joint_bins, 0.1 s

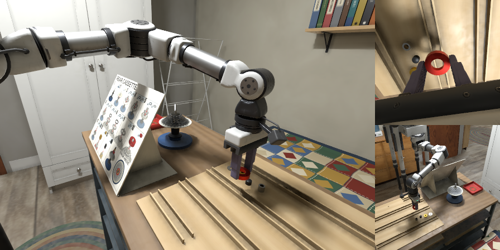R joints -10 100 106 89 80 74 -166, 712 -308 86, 0 -1 -100, -100 1 0, 43. Torso joints 687. Base. Camera 345 -548 377, 56 74 -38, 80 -60 3

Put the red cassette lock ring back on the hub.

120 134 123 134 123 131 124 76 128 128 128 128
